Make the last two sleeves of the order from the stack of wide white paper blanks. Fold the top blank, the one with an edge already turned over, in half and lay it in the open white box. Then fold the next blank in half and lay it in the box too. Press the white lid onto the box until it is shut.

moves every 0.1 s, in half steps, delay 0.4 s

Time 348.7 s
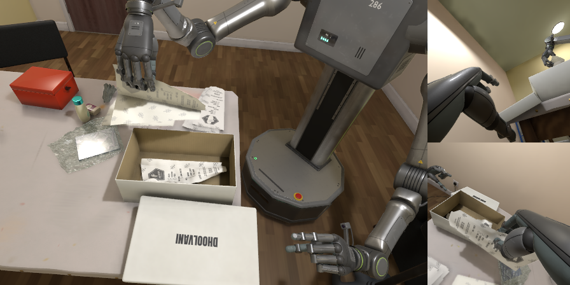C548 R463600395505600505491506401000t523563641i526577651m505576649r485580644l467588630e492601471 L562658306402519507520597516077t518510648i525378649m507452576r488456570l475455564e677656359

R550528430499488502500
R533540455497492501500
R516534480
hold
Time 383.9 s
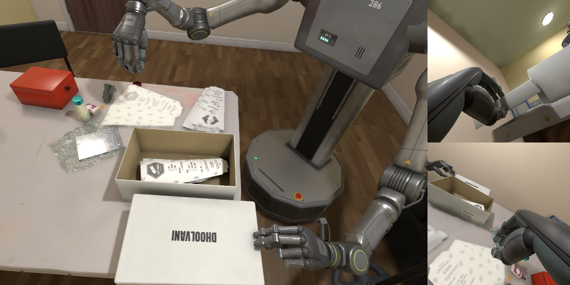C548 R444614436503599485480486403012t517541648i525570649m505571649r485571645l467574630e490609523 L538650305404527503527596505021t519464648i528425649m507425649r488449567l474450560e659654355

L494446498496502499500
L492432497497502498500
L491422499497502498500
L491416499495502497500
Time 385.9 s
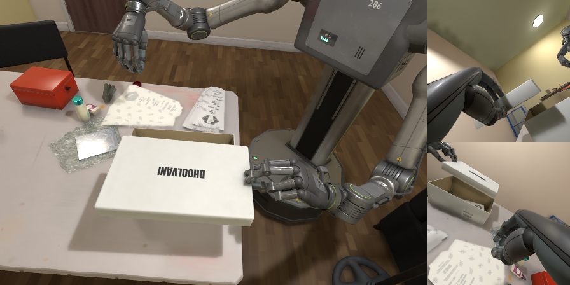C548 R444614436503599485480486403012t517541648i525570649m505571649r485571645l467574630e490609523 L529617329405532504532595498021t519464648i528425649m507425649r488449567l474450560e656656360

L491504571500502500500
L493508560
L497512547
L500516532
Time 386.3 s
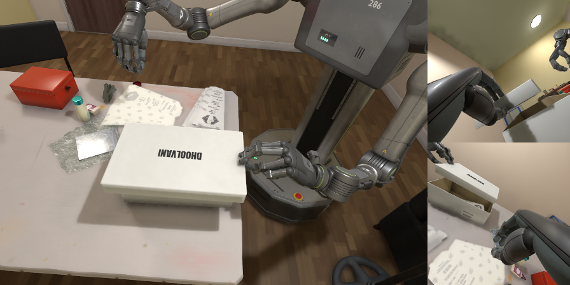C548 R444614436503599485480486403012t517541648i525570649m505571649r485571645l467574630e490610523 L527619343406533504533594498021t519464648i528425649m507425649r488449567l474450560e652661374

L503520521
L503522517501500498500
L502514511
hold
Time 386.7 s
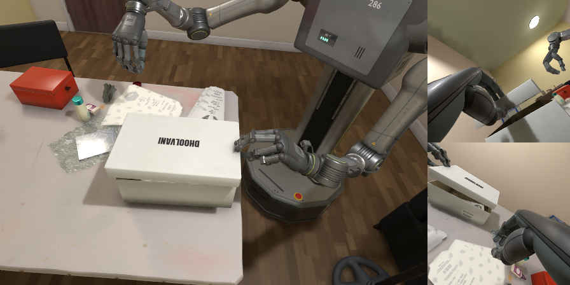C548 R443614436503599485480486403012t517541648i525570649m505571649r485571645l467574630e490610523 L526620353406534505534594498021t519464648i528425649m507425649r488449567l474450560e648664387

L503500502500502500500
hold
L503498499
hold
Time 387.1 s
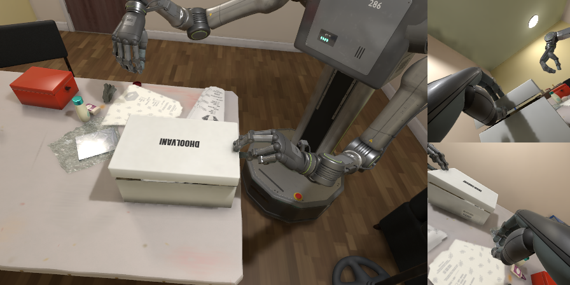C548 R444614436503599485480486403012t517541648i525570649m505571649r485571645l467574630e490610523 L526624356406534504534594498021t519464648i528425649m507425649r488449567l474450560e648665392

L503498499
L503502499502498501500
L506506499
L506508499502498501500
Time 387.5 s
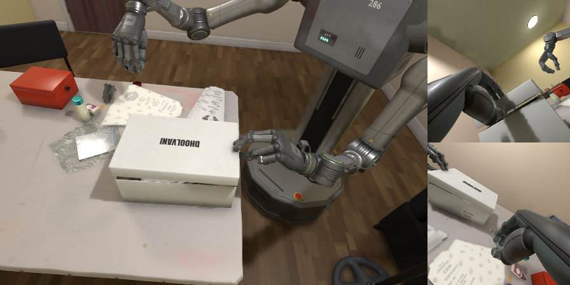C548 R444614436503599485480486403012t517541648i525570649m505571649r485571645l467574630e490610523 L526624356406535505535594498021t519464648i528425649m507425649r488449567l474450560e648665392

L504506501
hold
hold
Lt501487496i500504499m500507497
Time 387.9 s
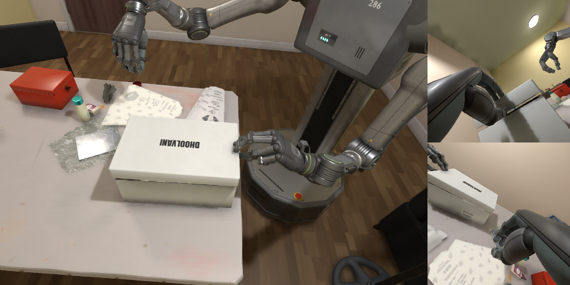C548 R444614436503599485480486403012t517541648i525570649m505571649r485571645l467574630e490610523 L526625356406535505535594499021t519464648i528425649m507425649r488449567l474450560e648665393

hold
hold
L503500499500498500500
L503502499
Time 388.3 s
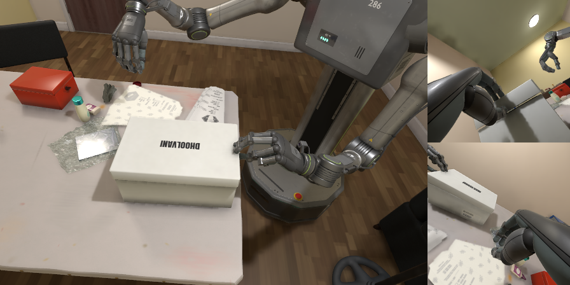C548 R443614436503599485480486403012t517541648i525570649m505571649r485571645l467574630e490610523 L526626356406535504535594499021t519464648i528425649m507425649r488449567l474450560e648665393

L503504499502498501500
L503504499
L503506499
L503506499
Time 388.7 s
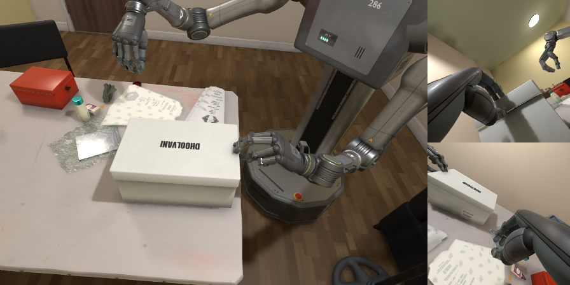C548 R444614436503599485480486403012t517541648i525570649m505571649r485571645l467574630e490610523 L526626356406535504535594499021t518464648i528425649m507425649r488449567l474450560e648665393

hold
L503502499
hold
hold
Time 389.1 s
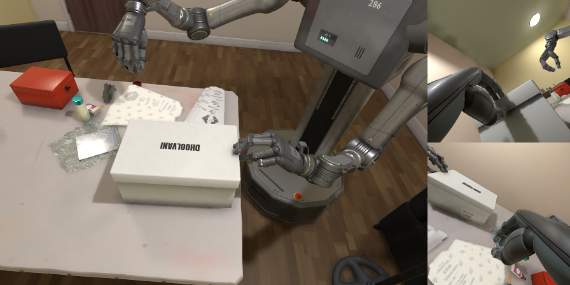C548 R444614436503599485480486403012t517541648i525570649m505571649r485571645l467574630e490610523 L526627356406535504535594500021t518464648i528425649m507425649r488449567l474450560e649665394

hold
L503502502
L503508502502500501500
L502514501
L503516499
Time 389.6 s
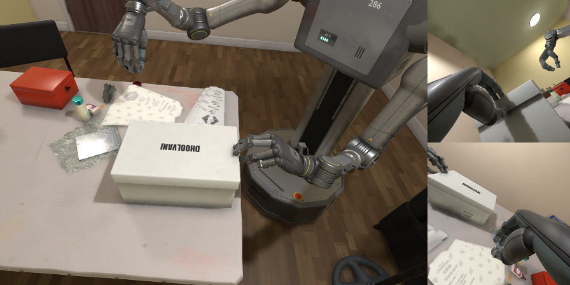C548 R444614436503599485480486403012t517541648i525570649m505571649r485571645l467574630e490610523 L526628356406535504535594500021t518464648i528425649m507425649r488449567l474450560e649665395

L503516499
L503516499
L503518499
L503516499
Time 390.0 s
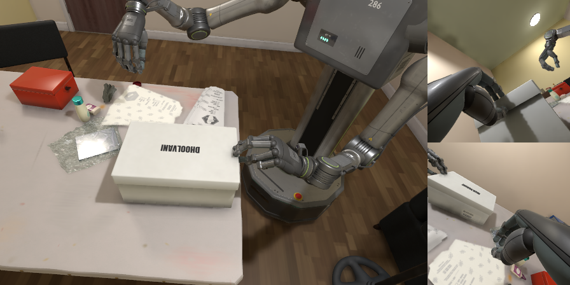C548 R444614436503599485480486403012t517541648i525570649m505571649r485571645l467574630e490610523 L526630356406535504535594500021t518464648i528425649m507425649r488449567l474450560e649665395

hold
L502504501
Lt502486496i499503500
hold
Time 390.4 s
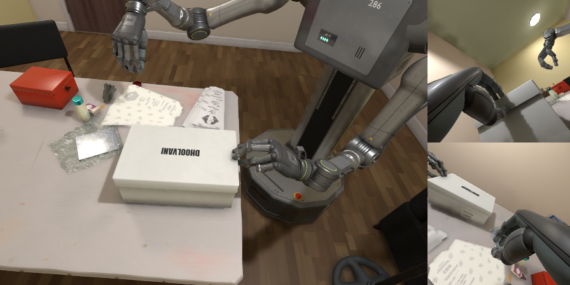C548 R444614436503599485480486403012t517541648i525570649m505571649r485571645l467574630e490610523 L526633356406534504535594500021t518464648i528425649m507425649r488449567l474450560e650666396

hold
hold
R513496480502502501500t500497500i500504500m500503500r500504500l500503500
R525496456t500493500i500507500m500507500r500507500l500507500
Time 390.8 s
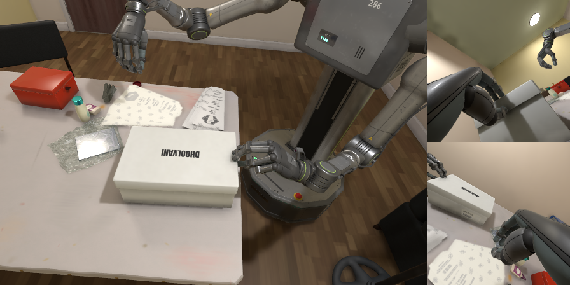C548 R444614436503599485480486403012t517541648i525570649m505571649r485571645l467574630e490610523 L526634356406534504535594500022t519464648i528425649m507425649r488449567l474450560e650666397

R541496426504504501500t500492500i500509500m500508500r500508500l500509500
R551496407506506499500i500506500r500506500l500506500
R559496395506508499500
R561494392504508501500
R561494392506508502500 L503496499
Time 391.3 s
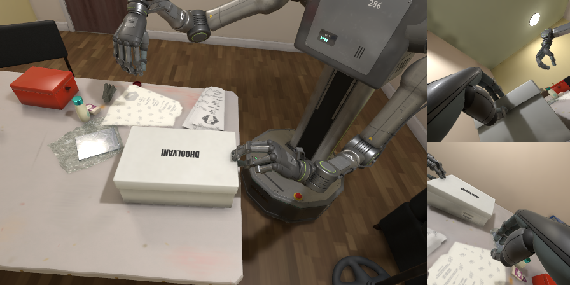C548 R446614431502599486479487403021t517536648i525575649m505575649r485576645l467578630e490611520 L526634356406534504535594500022t519464648i528425650m507425649r488449567l474450560e650666397

R560494391507506500500
R560494391507506500500
R560496391506506499500
R561494392504508501500
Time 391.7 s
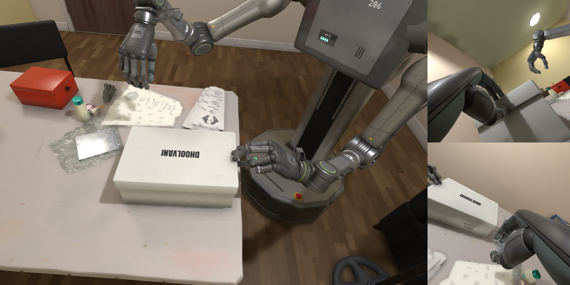C548 R455614413502599489475490404029t517532648i525580649m505579649r485580645l467582630e493616501 L526634356406534504535594500022t519464648i528425650m507425649r488449567l474450560e650666397

R560494391504508501500
R560496391506508502500
R560496391506506502500
R560498393506506499500
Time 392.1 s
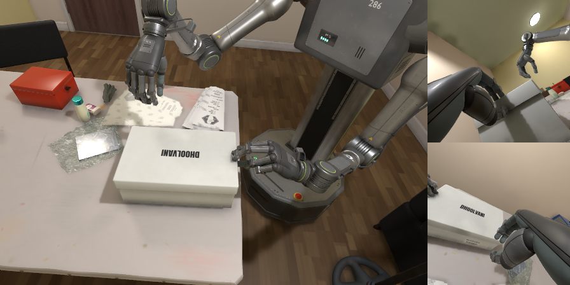C548 R465613394503600493471494405029t517532648i525580649m505579649r485580645l467582630e499618478 L526634356406535504535594501022t519464648i528425650m507425649r488449567l474450560e650666397

R556502400504506501500
R546512418504506501500
R536524440
R524536461
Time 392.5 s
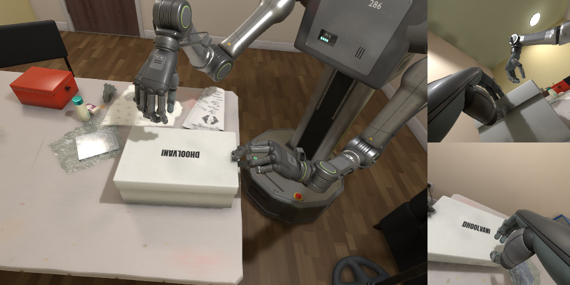C548 R475613375502600497466498406029t517532648i525580649m505579649r485580645l467582630e509617457 L526634356406534504535594501022t519464648i528425650m507425649r488449567l474450560e650666397

R517544475 L501498503
R513550485
R511548488
R508538491
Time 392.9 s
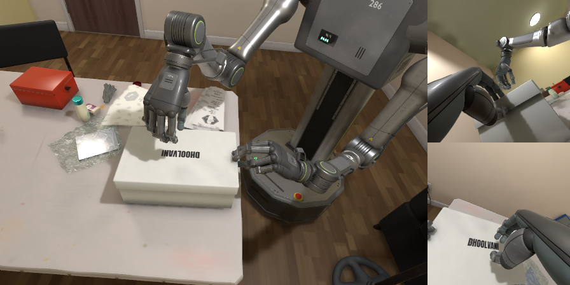C548 R482616361503600500463501407029t517532648i525580649m505579649r485580645l467582630e519615443 L526634356406534504534594501022t519464648i528425650m507425649r488449567l474450560e650666397

R506528495
R503518499
R502512501
R502508501
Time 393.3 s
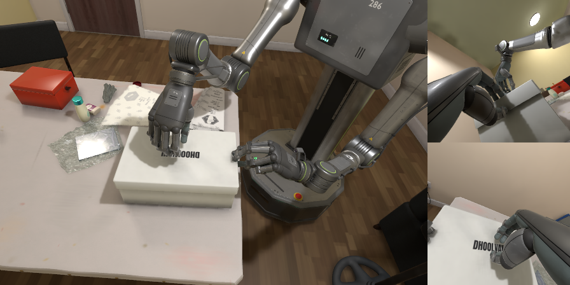C548 R484624358503600499463500407029t517532648i525580649m505579649r485580645l467582630e524619442 L526634356406534504534594501022t519464648i528425650m507425649r488449567l474450560e650666397

R502508501 L502498501
R502510501
R501512503t501500500m500501500 L502498501t501488497i500506498
R501512503
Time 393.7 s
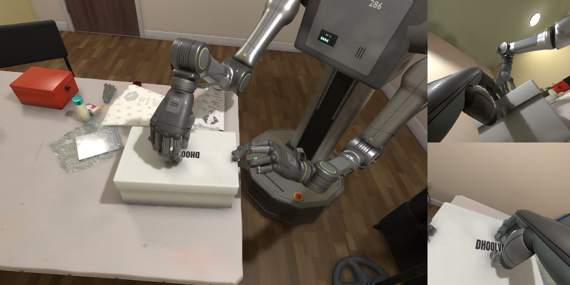C548 R485628357502600499463500407029t517532648i525580649m505579649r485580645l467582630e526621442 L526634356406534504534594501022t518464648i528425650m507425649r488449567l474450560e650666397

Rm499501500
hold
Rm499501500 L502498501
Rt501500500
hold
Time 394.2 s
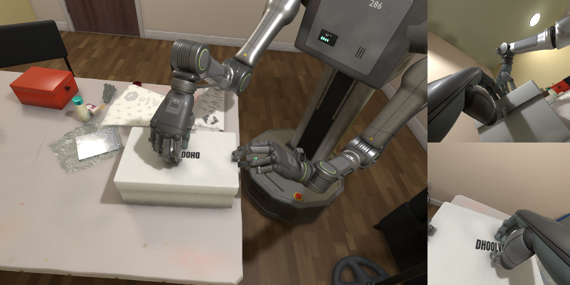C548 R485629357502600499463500407030t517532648i525580649m505579649r485580645l467582630e527621442 L526634356406534504534594501021t518465648i528426649m507426649r488449567l474450560e650666397

R501512503
R501514503m501501501
R501516503t502500501
R501518503
R501520503
hold
R502512504
R501494506m500502501
R503474507
R503452507
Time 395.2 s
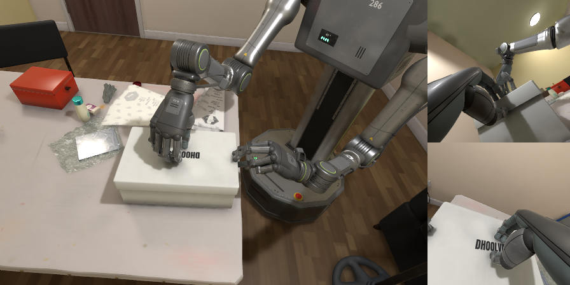C548 R485629357502600499463500407030t518532648i525580649m505579649r485580645l467582630e526621442 L526634356406534504534594501021t518465648i528426649m507426649r488449567l474450560e650666397

R501436513t499500499m500500499
R495434521m500499499
R486446541
R478460565
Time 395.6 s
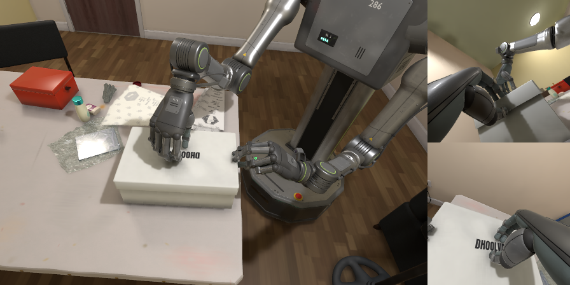C548 R485627358503600500463501407031t519532649i525580649m505581650r485580645l467582630e526621442 L526635356406534504535594501021t518465648i528426649m507426649r488449567l474450560e650666397

R469470585
R464478596
R460480601
R462482602
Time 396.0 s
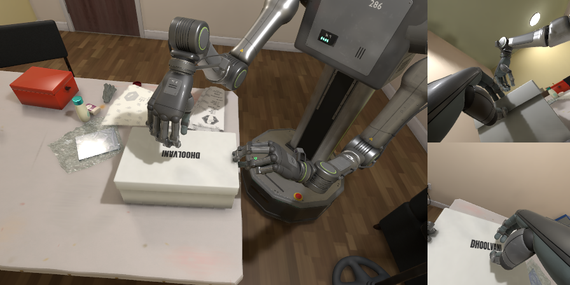C548 R483617362502600499463500407030t518532648i525580649m505580649r485580645l467582630e522617443 L526635356406534504535594501021t518465648i528426649m507426649r488449567l474450560e650666397

R462480602
R463480601
R464482592
R471484579
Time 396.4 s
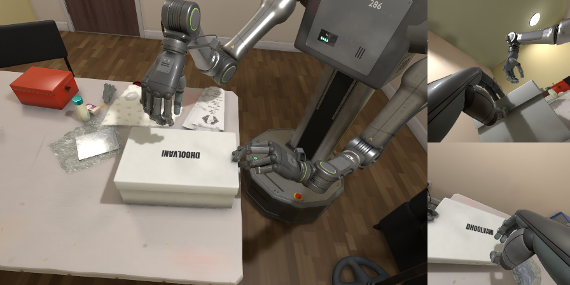C548 R477613378502600499463499407030t518532648i525580649m505580649r485580645l467582630e513618453 L526635356406535504535594501021t518465648i528426649m507426649r488449567l474450560e650666397

R481490557
R491492530
R498496511
hold
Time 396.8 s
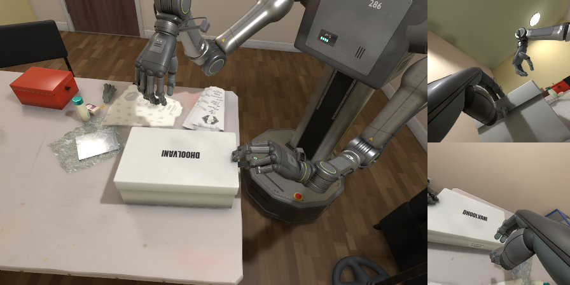C548 R470610395502600499463499407030t518532648i525580649m505580649r485580645l467582630e504618468 L526635356406535504535594501021t518465648i528426649m507426649r488449567l474450560e650666397

hold
hold
L502496501
L502492501
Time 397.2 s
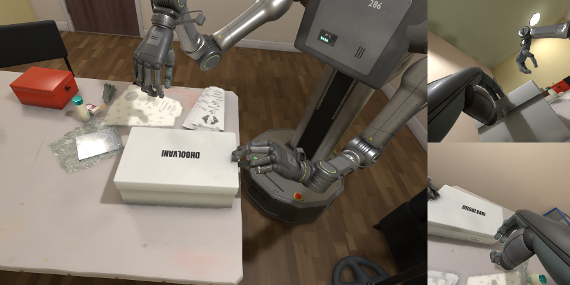C548 R468609400502600499463500407030t518532648i525580649m505580649r485580645l467582630e500617475 L526635356406535504535594501021t518465648i528426649m507426649r488449567l474450560e650666397

L502490501
L502490501
hold
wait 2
L502498501
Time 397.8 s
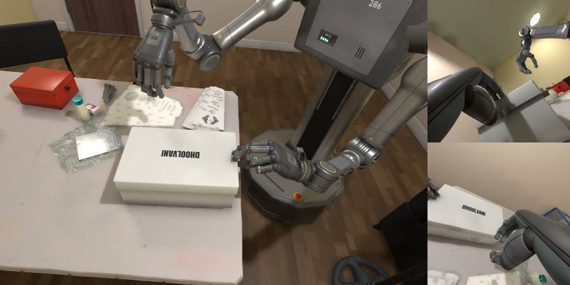C548 R468609400502600499463500407030t518532648i525580649m505580649r485580645l467582630e500617475 L526634356406535504535594501021t518465648i528426649m507426649r488449567l474450560e650666397

L502502501
L502504501
L503504499
L503502499
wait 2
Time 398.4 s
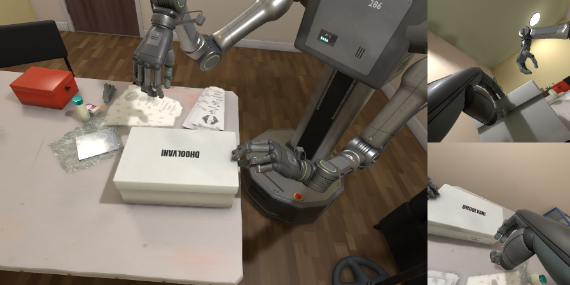C548 R468609400502600499463500407030t518532648i525580649m505580649r485580645l467582630e500617475 L526634356406535504535594501021t518465648i528426649m507426649r488449567l474450560e650666397

hold
Lt501493498i499502499m500503499
Lt500501500i500501500m500501500
Li500499500m500499500
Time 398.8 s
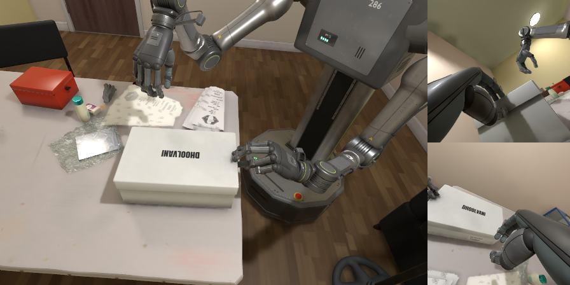C548 R468609400502600499463500407030t518532648i525580649m505580649r485580645l467582630e500617475 L526635356406535504535594501022t518465648i528426649m508425649r488449567l474450560e650666397

Lt500501500
Lt500501500i500498500m500498500
Lt500502500
Lt500506500i500495500m500495500r500500501l500500501
Lt500508500i500491500m500491500r500500504l500501502
Lt500510500i500489500m500489500r500501504l501503506
Lt500510500i500488500m500488500r500503508l501503507
Lt500510500i500490500m500490500r500502505l501501504
Lt500506500i500493500r500500504l500499503
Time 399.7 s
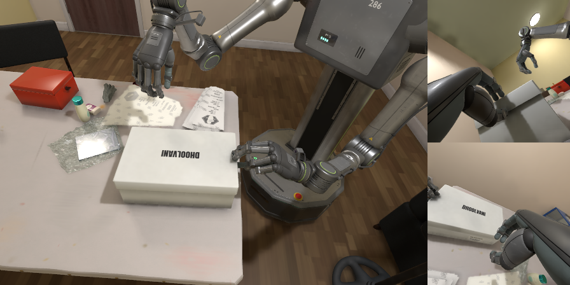C548 R468609400502600499463500407030t518532648i525580649m505580649r485580645l467582630e500617475 L526635356406534504534594501030t518469648i528422649m508421649r488449567l473450561e650666397

Lr500500502l501500502
Lr500501503
Lr500501503
Ll500500502
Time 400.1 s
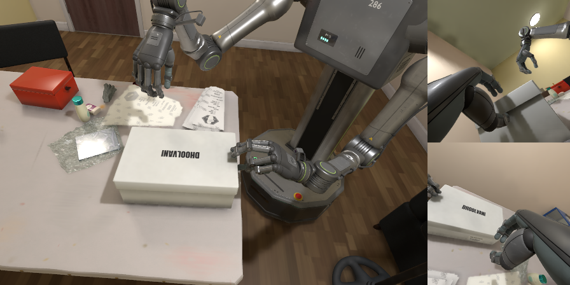C548 R468609400502600499463500407030t518532648i525580649m505580649r485580645l467582630e500617475 L526635356406534504534594501056t518481648i528408649m508407649r488451575l474453567e650666397

Ll500500502
hold
L509496501
L523492501
L537484499
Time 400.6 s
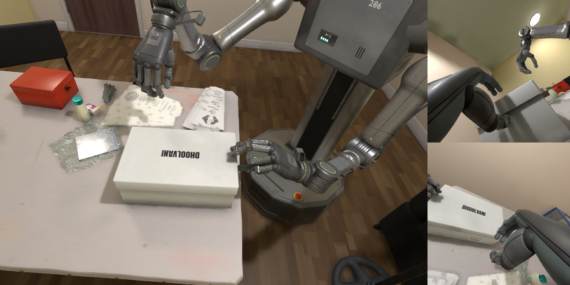C548 R468609400502600499463500407030t518532648i525580649m505580649r485580645l467582630e500617475 L526634356406534504534594501060t518483648i528406649m508406649r488452578l474453570e650666397

L548476494
L555464487
L561452478
L560448476
L553452478
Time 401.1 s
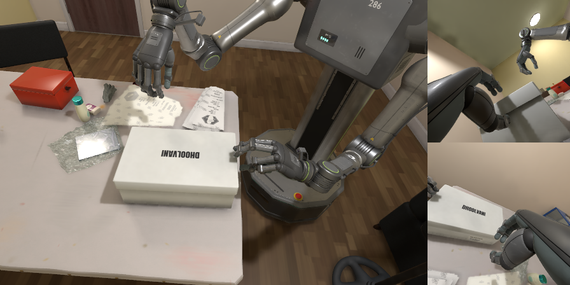C548 R468609400503600499463500407030t518532648i525580649m505580649r485580645l467582630e500617475 L529634356406534504534594501060t518483648i528406649m508406649r488452579l474453571e653666397

L539464485
hold
L508490498
hold
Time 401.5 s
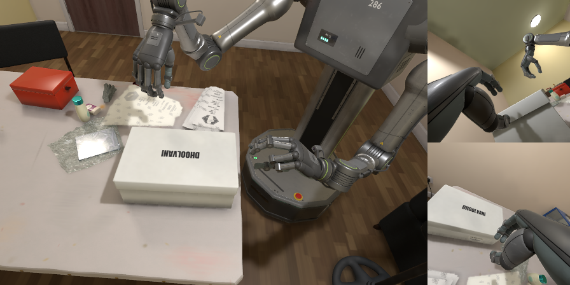C548 R468609400502600499463500407030t518532648i525580649m505580649r485580645l467582630e500617475 L539627353406535504535594501060t518483648i528405649m508406649r488452579l474453571e662666390

hold
hold
R505500482 L507488493
R508504460 L514476483
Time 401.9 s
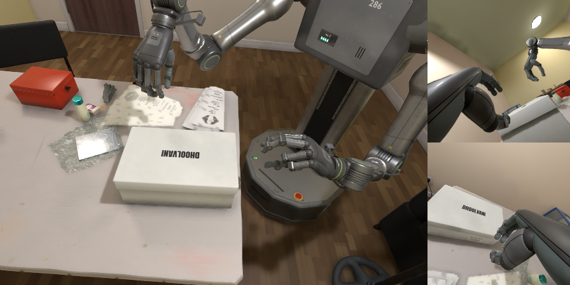C548 R468609400502600499463500407030t518532648i525580649m505580649r485580645l467582630e500617475 L544622351406534504534594501060t518483648i528405649m508406649r488452579l474453571e666665385

R513508431 L521466473
R515510411 L523462470
R516512402 L524458468
R516512398 L523458470
R517514400 L524462472
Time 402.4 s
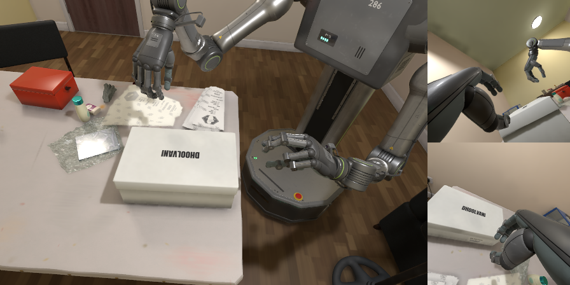C548 R469609398503600499463500407030t518532648i525580649m505580649r485580645l467582630e501617472 L544620349406534504534594501060t518483648i528405649m508406649r488452579l474453571e667665383

R516514398 L521466476
R516514398 L513476485
R515512399 L506486495
R515516406
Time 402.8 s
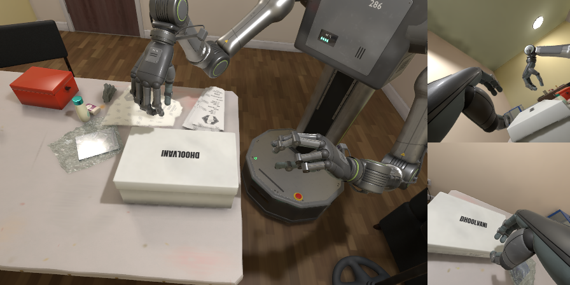C548 R471612381503600500463501407030t518532648i525580649m505580649r485580645l467582630e507615459 L548614344406534504534594501060t518483648i528405649m508406649r488452579l474453571e672662372

R513520417
R512526436
R509532455
R505536475
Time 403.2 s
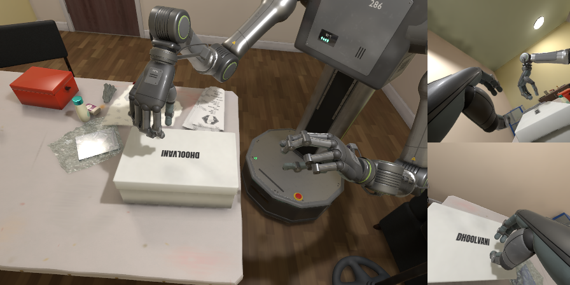C548 R473614363503600500464501407030t518532648i525580649m505580649r485580645l467582630e513610446 L551610340406534504534594501060t518483648i528405649m508406649r488452579l474453571e675659365

R504540483
R503538488
R504534491
R501524496
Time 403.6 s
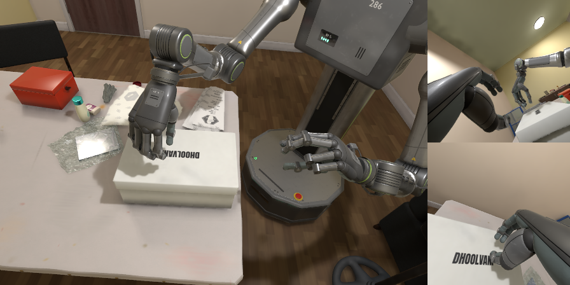C548 R475619350503600500464501407030t518532648i525580649m505580649r485580645l467582630e518607438 L551610340406534504534594501060t518483648i528405649m508406649r488452579l474453571e675659365

R501514498
R501510503
R502508504
hold
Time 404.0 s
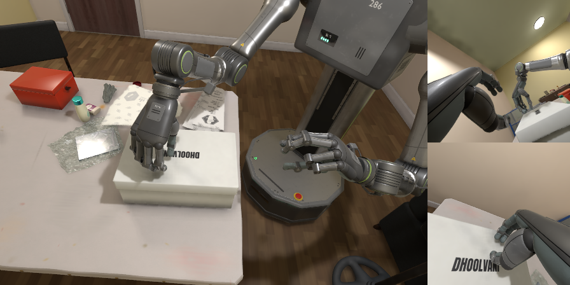C548 R476626347503600500463501407030t518532648i525580649m505580649r485580645l467582630e520609438 L551610340406534504534594501060t518483648i528405649m508406649r488452579l474453571e675659365

R502502504
R506502509t500502500i500499500
R512502515t500506499i500497499m500498500
R517502521t501510498i500494499m500497499
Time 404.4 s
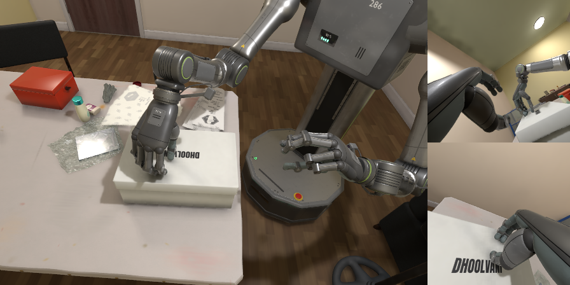C548 R476629347502600499463500407030t518532648i525580649m505580649r485580645l467582630e521610438 L551610340406534504534594501060t518483648i528405649m508406649r488452579l474453571e675659365

R518502524i500495499
R518502524t500504499i500498500
R518500524t499492502i500505501m500502501
R518500524i500506501
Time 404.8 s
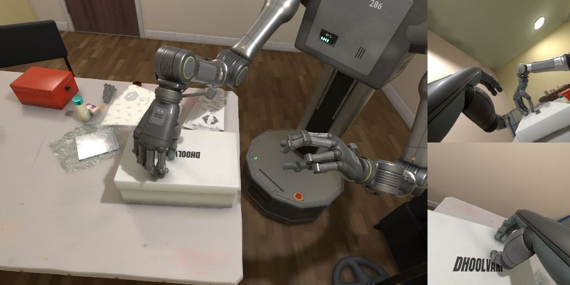C548 R477629348502600499463500407026t518535647i525578649m505580649r485580645l467582630e522611438 L551610340406534504534594501060t518483648i528405649m508406649r488452579l474453571e675659365

R518500524i500507502
R518502524t500494501m500502501
R518502524t500494501
R518504524i500501500
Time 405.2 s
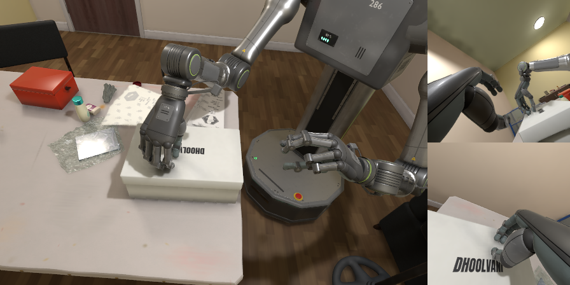C548 R480629351502600499463499407022t518538647i525577649m505578648r485580645l467582630e524615440 L551610340406534504534594501060t518483648i528405649m508406649r488452579l474453571e675659365

R516504523t500499500m500499500
R510504517t500501500i500499499m500499500
Ri500498499
hold
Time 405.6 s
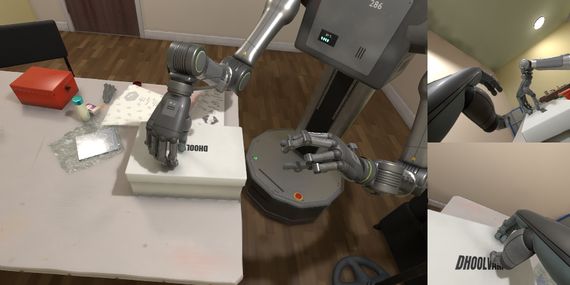C548 R483628355502600498463499407032t518531648i525583650m505580649r485580645l467582630e525619442 L551610340406534504534594501060t518483648i528405649m508406649r488452579l474453571e675659365

Ri500498500
hold
Rm500499499
hold
hold
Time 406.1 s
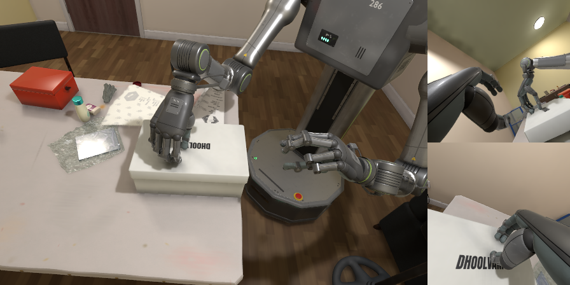C548 R485628357502600499463500407031t518532648i525580649m505580649r485580645l467582630e527621443 L551610340406534504534594501060t518483648i528405649m508406649r488452579l474453571e675659365

Rt500499500
Rm500500501 L498498503
hold
Rt500499501
hold
Rm500501500
L501498503
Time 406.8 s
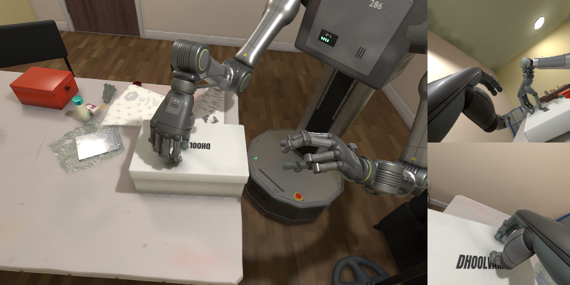C548 R485629357502600499463500407029t518532648i525580649m505579649r485580645l467582630e527621442 L551610340406534504534594501060t518483648i528405649m508406649r488452579l474453571e675659365

R503504507
R505504511t501498500
R508502513
R508498513t501496500
R505490511
R503480507
